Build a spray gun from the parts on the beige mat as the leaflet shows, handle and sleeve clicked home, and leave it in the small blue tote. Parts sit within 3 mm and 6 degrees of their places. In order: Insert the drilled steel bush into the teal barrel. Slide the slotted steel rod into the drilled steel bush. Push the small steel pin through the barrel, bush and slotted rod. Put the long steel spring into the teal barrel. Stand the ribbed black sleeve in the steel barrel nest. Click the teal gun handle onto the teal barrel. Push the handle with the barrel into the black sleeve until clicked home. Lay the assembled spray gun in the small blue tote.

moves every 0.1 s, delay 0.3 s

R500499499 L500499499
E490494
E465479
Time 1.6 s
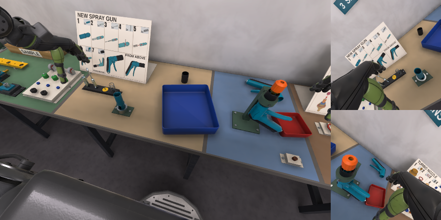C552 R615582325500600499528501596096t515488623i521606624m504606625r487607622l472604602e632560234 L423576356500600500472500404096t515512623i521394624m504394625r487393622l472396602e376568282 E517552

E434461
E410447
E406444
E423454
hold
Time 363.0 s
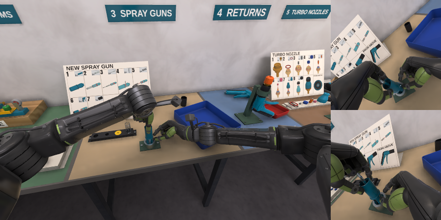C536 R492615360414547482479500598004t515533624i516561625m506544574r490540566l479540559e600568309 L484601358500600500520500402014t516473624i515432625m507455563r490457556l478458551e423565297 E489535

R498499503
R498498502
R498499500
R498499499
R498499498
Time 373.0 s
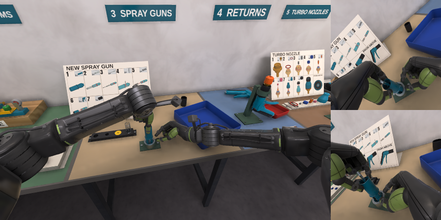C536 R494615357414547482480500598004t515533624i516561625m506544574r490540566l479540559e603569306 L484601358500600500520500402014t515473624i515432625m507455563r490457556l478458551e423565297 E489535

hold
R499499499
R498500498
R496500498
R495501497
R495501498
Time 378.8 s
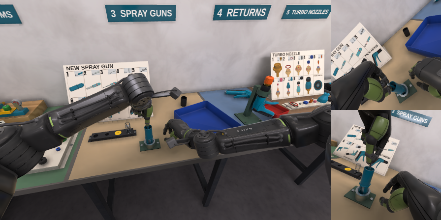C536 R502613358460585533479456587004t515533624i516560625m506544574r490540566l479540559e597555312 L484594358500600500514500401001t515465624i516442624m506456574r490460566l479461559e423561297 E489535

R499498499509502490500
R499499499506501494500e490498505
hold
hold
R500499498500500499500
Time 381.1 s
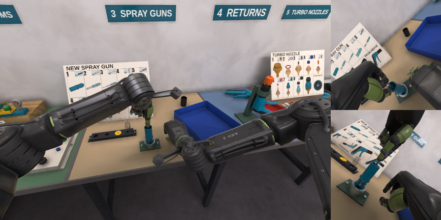C536 R503613358481583553472444578004t515533624i516560625m506544574r490540566l479540559e589554316 L485594358500600500514500401004t515467624i515439626m506456574r490460566l479461560e423561297 E489535

Lt500498499i501504498
Lt500495498i501507497m500500498r500499498l500500498
Li501505498m500500497r500500497
Lt501492498i501506499m500500497r500500497l501500497
Lt501493498m500500497r500500497
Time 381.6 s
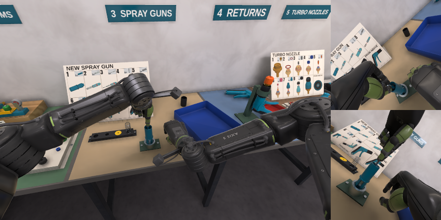C536 R503613358481583553472444578004t515533624i516560625m506544574r490540566l479540559e589554316 L485594358500600500514500401000t515464625i517446626m506456574r490460566l478461559e423561297 E489535

L499499499500501500500i501507498m500500497r500500497l501499498
L499499499500502500500
L499499499500505500500m500500497r500499498l500499498
L500499499500508499500t501494499i500505498m500500499l500500499
L500499498500510500500
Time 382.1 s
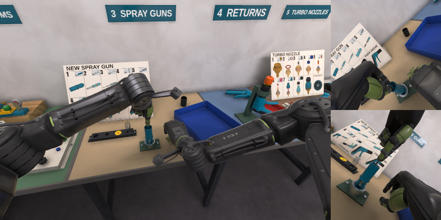C536 R503613358481583553472444578004t515533624i516560625m506544574r490540566l479540559e589554316 L484594358500600500512500401000t515463624i517446626m506456569r490460561l479460556e423561297 E489535

L499499498500511500500
L499499499500512500500
L499499499500512500500e492500497
L500499499500512500500
L500499499500511500500
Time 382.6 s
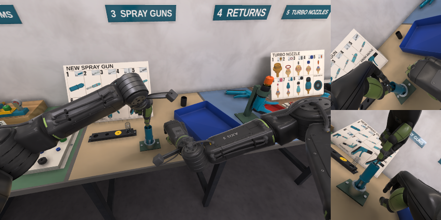C536 R503613358481583553472444578004t515533624i516560625m506544574r490540566l479540559e589554316 L484594358500600500494500400000t515463625i516446626m506456568r490459560l479460555e419562296 E489535

L499499499500509499500
L499499499500506499500
hold
L500499499500501500500
hold
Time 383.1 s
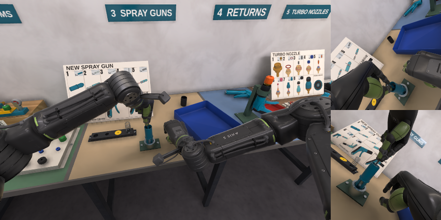C536 R503612358481583553472444578004t515533624i516560625m506544574r490540566l479540559e589554316 L485593358500600500476500403000t516463625i516445626m506456568r490459560l479460555e416562294 E489535

hold
L499499499501498500500
L499499499501496500500
L499499499500492500500
L499499499500488500500
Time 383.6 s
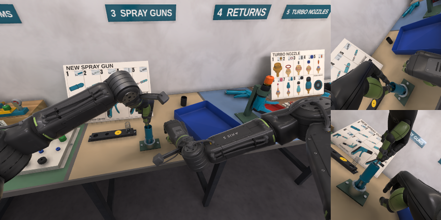C536 R503612358481583553472444578004t515533624i516560625m506544574r490540566l479540559e589554316 L485593358500600500476500403000t516463625i516446626m506456568r490459560l479460555e416562294 E489535

L500499499500486500500
L500499498500486500500
L499499499500486500500
L499498499500485500500
L499499499500485500500e511495504
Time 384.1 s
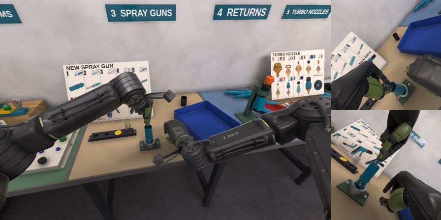C536 R503612358481583553472444578004t515533624i516560625m506544574r490540566l479540559e590554316 L485593358500600500497500400000t515463625i516446626m506456568r490459560l479460555e420562296 E489535

L500499498501486500500
L500499498501486500500t500497499i501504499
L499499499500485500500
L499498499500488500500
hold
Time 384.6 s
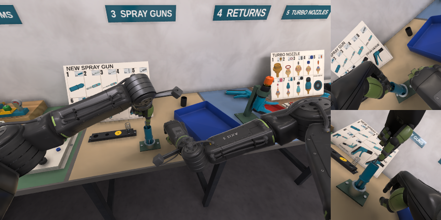C536 R503613358481583553472444578004t515533624i516560625m506544574r490540566l479540559e589554316 L484594358500600500524500403000t516460624i517448625m506456568r490459560l479460555e425561298 E489535

R499498499 Li500504499
R499499499
Lt500498499i500502499m500500501r500500501l500500501
Lt500502500i500496500m500500503r500500502l500501502
Lt500506500i499491500m500500506r500501505l500501504
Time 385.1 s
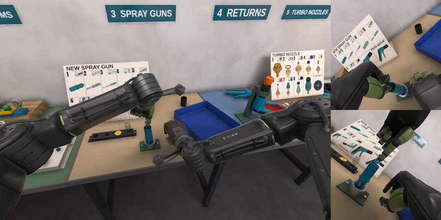C536 R503613358481583553472444578004t515533624i516560625m506544574r490540566l479540559e589554316 L484593358500600500534500406000t516461624i517449626m506456568r490459560l479460555e427560298 E489535

Li499490500l500501504
hold
Lr500500502
Lt500501500
hold
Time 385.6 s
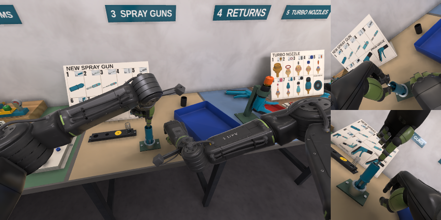C536 R503613358481583553472444578004t515533624i516560625m506544574r490540566l479540559e589554316 L484593358500600500534500406003t515467624i516440625m506456574r490460565l478461559e427560298 E489535

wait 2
L498499498
L497499498
L496499498
hold
L498499498
hold
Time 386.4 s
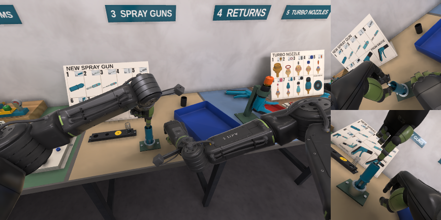C536 R503613358481583553472444578004t515533624i516560625m506544574r490540566l479540559e589554316 L483594358500600500534500406004t515467624i516439625m506456574r490460566l478461559e426560298 E489535

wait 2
L500499500
L501498501
L502498501
L502499500
hold
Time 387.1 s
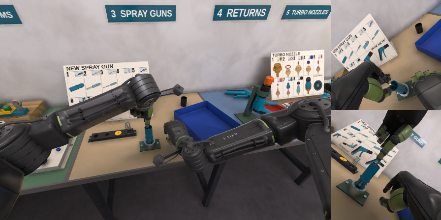C536 R503613358481583553472444578004t515533624i516560625m506544574r490540566l479540559e589554316 L483594358500600500534500406004t515467624i516439625m506456574r490460566l478461559e427561298 E489535

hold
hold
Lt499495500i500504500
hold
Lt500495500i500504500
Lt500495500i500504500
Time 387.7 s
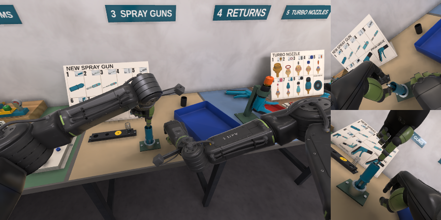C536 R503613358481583553472444578004t515533624i516560625m506544574r490540566l479540559e589554316 L484594358500600500534500406003t515467624i516440625m506456574r490460566l478461559e427560298 E489535

Li500504500
Lt500498499i500502499r500500499
Lt501496498i501504498m500500497r500500497l501500498
hold
Lt501493499i501506499m500500497r500500497l501500497
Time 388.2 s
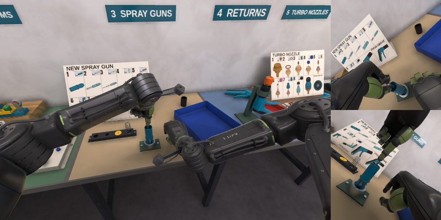C536 R503613358481583553472444578004t515533624i516560625m506544574r490540566l479540559e589554316 L484593358500600500534500406000t515462625i516444626m506456574r490460566l478461559e427560298 E489535

Lm500500497r500500497
Lm500500497l500499498
Lt500494498m500500497r499499498
hold
L499499499500501500500
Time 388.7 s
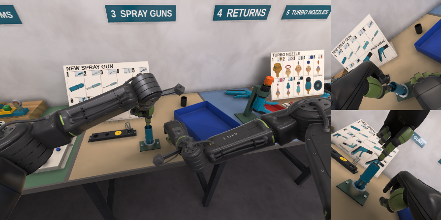C536 R503613358481583553472444578004t515533624i516560625m506544574r490540566l479540559e589554316 L484593358500600500534500406000t515461625i516444626m506456569r491460562l479461556e427560298 E489535

L499499499500504500500
L499499499500508500500
L499499499500512500500
L500499499501513500500
L500499499501511500500
L500499499500507499500
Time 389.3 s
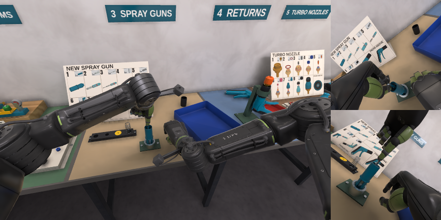C536 R503613358481583553472444578004t515533624i516560625m506544574r490540566l479540559e589554316 L484593358500600500526500403000t515461625i516444626m506456568r490459561l479460555e425561298 E489535

L499499499
hold
hold
Lt500497499i500503499
Lt501500500i500501500
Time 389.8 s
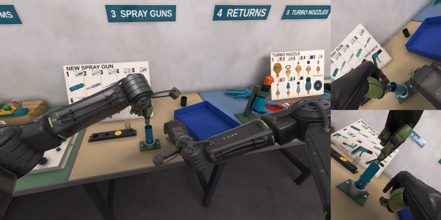C536 R503613358481583553472444578004t515533624i516560625m506544574r490540566l479540559e589554316 L484593358501600501513501401000t515461625i516444626m506456568r490459561l479460555e422562297 E489535

Lt500502500i500498500
Lt500504500i500496500
Lt500506499i500494499m500500502r500500501l500500501
Lt500505500m500501503r500500502l500500502
Lt500503500i499498500m500500505r500500504l500501503
Lm500501503r500501503
Lm500500502r500500502l501501502
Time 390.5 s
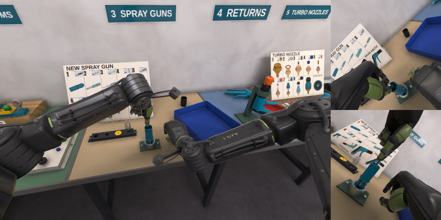C536 R503613358481583553472444578004t515533624i516560625m506544574r490540566l479540559e589554316 L484594358501600501513501401003t515466624i516439625m507456569r490459561l478460556e422562297 E489535

Lm500500502r500500502
hold
Ll500500501
hold
L499497499
L499494499
L499488499
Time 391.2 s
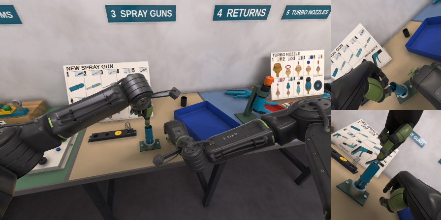C536 R503613358481583553472444578004t515533624i516560625m506544574r490540566l479540559e589554316 L484593358501600501513501401005t515468624i515438626m507457574r490460566l479461560e422562297 E489535

L499481499
L493481503500501500500t500511500i500489500
L481489510500503500500
L471497517500504500500
L467502520499505500500
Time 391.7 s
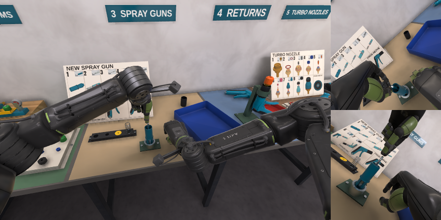C536 R503613358481583553472444578004t515533624i516560625m506544574r490540566l479540559e589554316 L483587359501600501512501401008t515470625i515436626m507457574r490460566l479461560e422559297 E489535

L468506520500504500500e484502493
L472511517500503500500
L477516514500502500500
L480520512
L483522510
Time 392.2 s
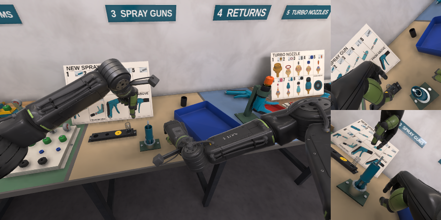C536 R503613358481583553472444578004t515533624i516560625m506544574r490540566l479540559e590554316 L468589369500600500505500400022t515479624i515427626m507457574r490460566l479461560e415559294 E489536

L486522508
L489520506
L493513504
L495506502
L498501500
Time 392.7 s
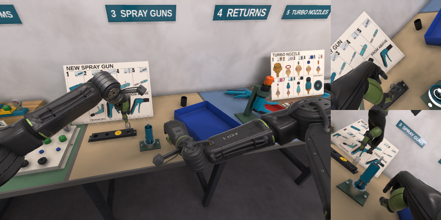C536 R503613358481583553472444578004t515533624i516560625m506544574r490540566l479540559e590554316 L459601375500600500504500400022t515479624i515427626m507457574r490460566l479461560e412565292 E489535

hold
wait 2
L500503499t500498500i499502500
L500508499
L500514499i500502500
L500517500
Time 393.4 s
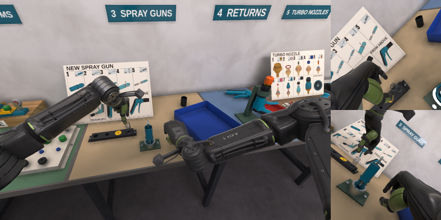C536 R503613358481583553472444578004t515533624i516560625m506544574r490540566l479540559e590554316 L458603375500600500504500400022t515479624i515427626m507457574r490460566l479461560e412567292 E489535

L500515500
L500510499
L500505499
hold
hold
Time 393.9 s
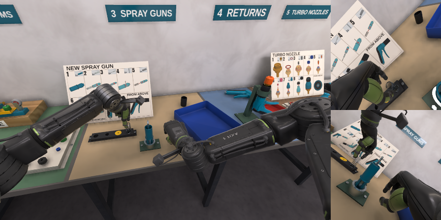C536 R503613358481583553472444578004t515533624i516560625m506544574r490540566l479540559e590554316 L458611376500600500504500400019t515477624i515429626m507457574r490460566l479461560e412571291 E489535

Lt500495500i500507500
hold
Lt500495500i500507500
Lt500495500i500507500
Lt500498500
Lt500496499i501506498r500500499l500500499
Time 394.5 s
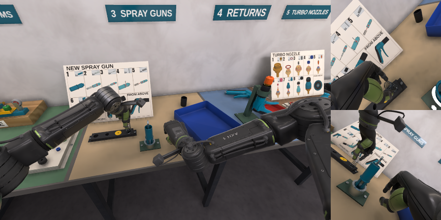C536 R503613358481583553472444578004t515533624i516560625m506544574r490540566l479540559e590554316 L458612376500600500504500400012t515473624i515435626m507457574r490460566l479461560e413571291 E489535

Lt501492498i502508497m500500497r500500497l501500497
Li501507497
Lt501489498i501509498m500500497r500500497l501499497
Lt501490498m500500497r500500497l501500497
Lm500500497l500500498
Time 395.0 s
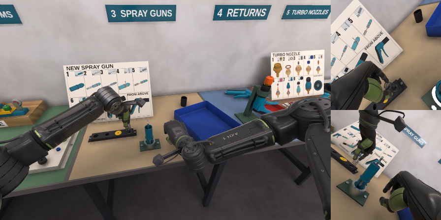C536 R503613358481583553472444578004t515533624i516560625m506544574r490540566l479540559e590554316 L458612376500600500504500400010t515472625i516438626m507457573r490460564l479461558e413571291 E489535

Lm500500497r500500497l500500498
L499495499
L500490498m500500497r500499498l500499498
L501482497e499489501
L503473496
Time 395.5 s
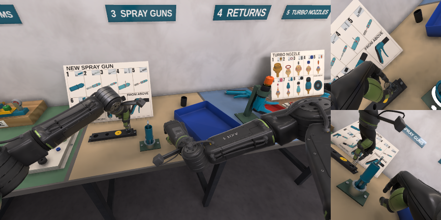C536 R503613358481583553472444578004t515533624i516560625m506544574r490540566l479540559e590554316 L458612376500600500504500400009t515471625i515438626m507456568r490460560l479461554e412571291 E489535

L508462493m500499498r500499499l500499499
L513454490
L515450488500501500500
L516450488
L517453487e511472505
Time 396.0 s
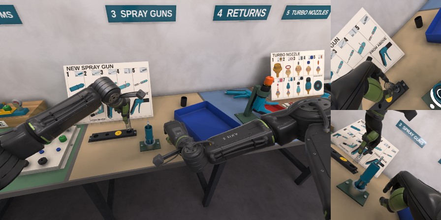C536 R503613358481583553472444578004t515533624i516560625m506544574r490540566l479540559e590555316 L461598374500600500504500400009t515471625i515438626m507456565r490459558l478459552e413563293 E489535

L520460484
L528472479
L535486476
L534498476
L529508479
